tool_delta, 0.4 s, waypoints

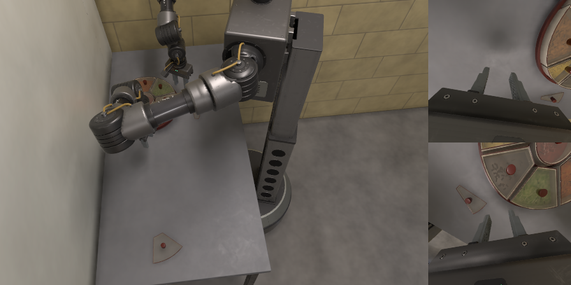R -155 1140 1055, 0 100 0, -90 0 43, 38. L -270 1131 746, -1 100 0, 23 0 97, 44. Base. Camera 1257, 0 84 54, 100 0 0

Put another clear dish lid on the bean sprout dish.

R530411537500500489500 L442371500500499500500 B500500500
